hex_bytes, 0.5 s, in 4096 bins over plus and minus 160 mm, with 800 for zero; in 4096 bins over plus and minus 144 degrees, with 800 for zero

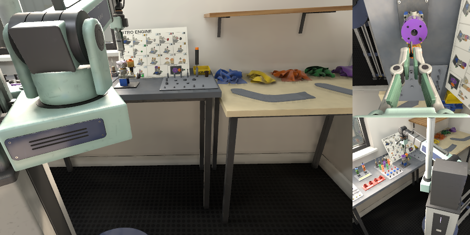R -275 112 1046, 0 100 0, 3 0 100, 5. Base. Camera 1161, -2 44 90, 100 5 0

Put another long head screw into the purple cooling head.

8037E781F800800800FFF800800800
